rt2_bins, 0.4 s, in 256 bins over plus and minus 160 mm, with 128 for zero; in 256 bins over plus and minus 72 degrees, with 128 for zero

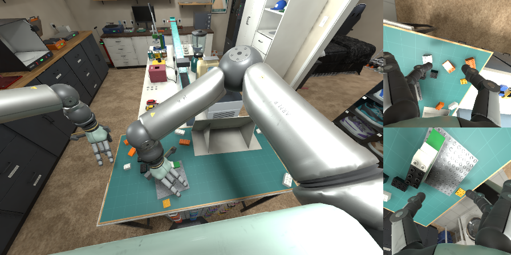R 350 81 129, -1 -2 -100, -67 -74 2, 83, tips 0 -55 145, 23 102 129, 0 45 146, -23 103 129. L 544 352 140, 0 0 -100, 99 17 0, 60, tips 0 39 145, 23 -101 131, 0 -38 146, -23 -101 130. Base. Camera 133 -9 697, 64 -10 -76, -15 -99 0

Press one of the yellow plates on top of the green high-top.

0 102 130 106 128 128 161 138 128 136 124 128 128 128 128 122 119 128 128 128 128 128 128 128 128 128 133 128 128 128 128 128 128 128 128 128 128 128 128 128 128 128
